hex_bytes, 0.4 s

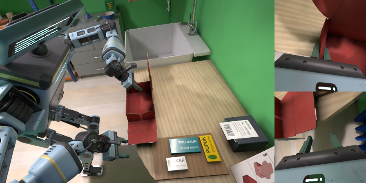R -144 669 322, 53 82 20, 14 15 -98, 56. L -68 631 670, 60 80 2, 5 -1 -100, 9. Base. Camera 1460, -10 69 71, 99 14 0

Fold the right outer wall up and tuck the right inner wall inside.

9B880782C837A367997D47FE7FC8007F78007FAF16800800800
